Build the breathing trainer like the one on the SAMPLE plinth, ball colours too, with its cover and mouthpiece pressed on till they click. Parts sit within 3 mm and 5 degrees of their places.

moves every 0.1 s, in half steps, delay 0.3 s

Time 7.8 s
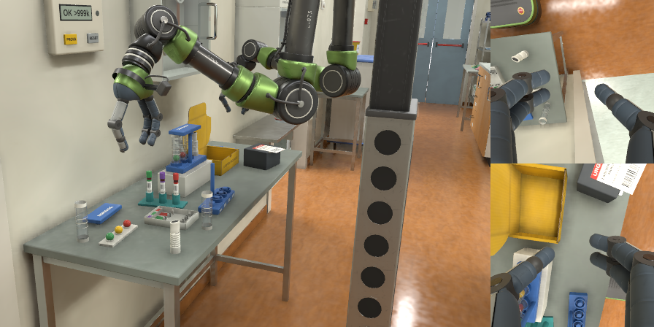C517 R492584709503597526599500490039t500471646i512527647m488527647e574546640 L445563498500600500448500414050t500535646i512467646m488467646e527546537

hold
hold
hold
hold
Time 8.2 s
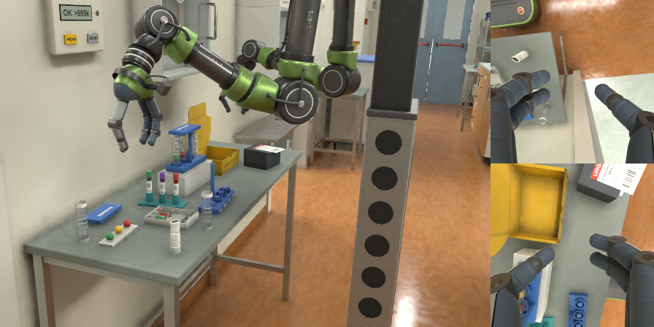C517 R491584709503597526599500490039t500471646i512527647m488527647e574546640 L444563499500600500448500414050t500534646i512467646m488467646e527546537

hold
hold
hold
R502502499 L502502499
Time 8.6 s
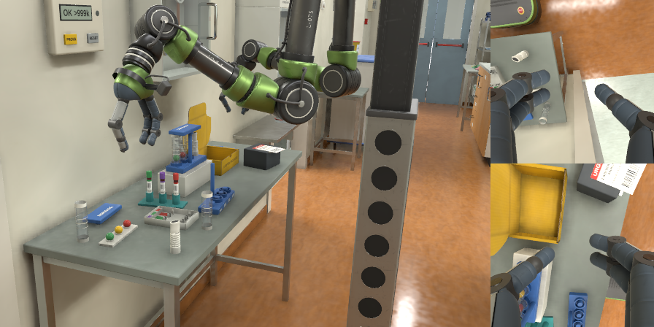C517 R492584709503597526599500490039t500471646i512527647m488527647e574546640 L444563499500600500448500414050t500534646i512467646m488467646e527546537

R503512500e500512500 L503512500e500512500
R504526499e500528500 L504526499e500528500
R503544500e500544500 L503544500e500544500
R502560499e500552500 L503558500e503552500
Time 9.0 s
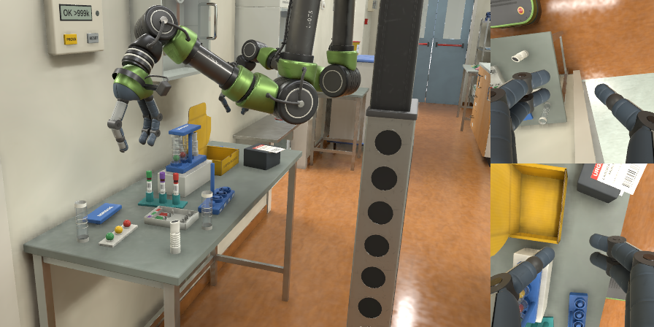C517 R491584709503597526599500490039t500471646i512527647m488527647e574546640 L444564499500600500448500414050t500535646i512467646m488467646e527546537

R502564499e500554500 L502562499e503556500
R502562499e500556500 L502562499e503556500
R503558500e500556500 L502558499e500556500
R503554500e500556500 L503554500e500556500
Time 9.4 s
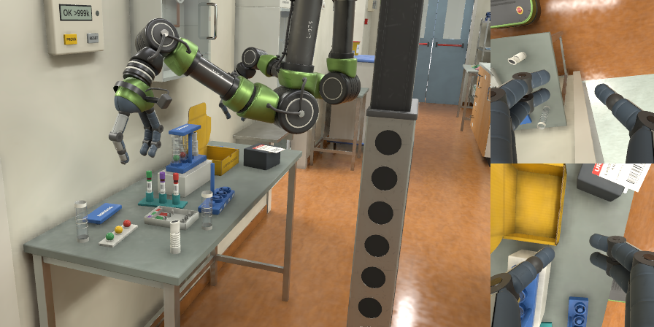C517 R492591709503597526599500490039t500471646i512527647m488527647e574552640 L444571499500600500448500414050t500535646i512467646m488467646e527552537

R503554500e500556500 L503554500e500556500
R502554499e498556501 L503554500e500556500
R502554499e498556501 L502554499e499556498
R502554499e498556501 L502554499e497556500
